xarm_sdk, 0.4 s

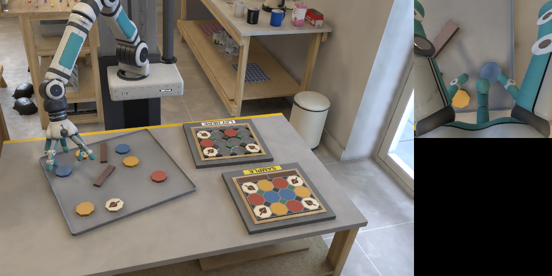R 557 -291 58, 40 9 -91, -61 -72 -33, 104, tips 0 -119 127, 111 -36 130, 24 33 147, 12 -17 93, -38 -13 147. Base. Camera 1738 -170 969, -78 25 -58, 27 96 6
arm.set_servo_cartesian([557.3, -290.8, 58.4, -160.0, -13.3, -45.2])
arm.set_gripper_position(558)
arm.move_thumb(0.0, -118.7, 127.1)
arm.move_index(111.3, -35.8, 129.5)
arm.move_middle(24.0, 32.8, 146.7)
arm.move_ring(11.9, -16.7, 93.3)
arm.move_little(-38.3, -12.9, 146.5)
base.move(0.0, 0.0, 0.0)

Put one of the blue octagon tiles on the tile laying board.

arm.set_servo_cartesian([560.5, -311.4, 46.4, -160.2, -13.8, -46.8])
arm.set_gripper_position(561)
arm.move_thumb(0.0, -118.4, 127.3)
arm.move_index(111.6, -35.9, 129.2)
arm.move_middle(24.1, 32.8, 146.7)
arm.move_ring(11.8, -16.7, 93.3)
arm.move_little(-38.7, -13.0, 147.3)
base.move(-0.1, 0.2, 0.0)
